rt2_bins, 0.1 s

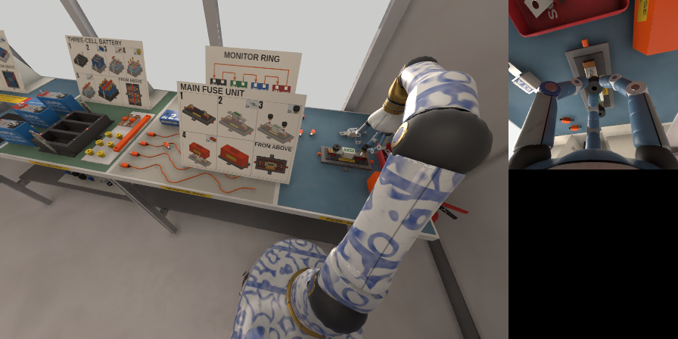R 548 -144 88, -1 -1 -100, -74 67 0, 21, tips 0 -17 146, 16 9 146, -17 10 146. Base. Camera 14 166 541, 60 13 -79, 21 -98 0

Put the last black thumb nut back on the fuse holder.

0 128 128 128 128 128 132 243 128 128 128 128 128 128 128 128 128 128 128 128
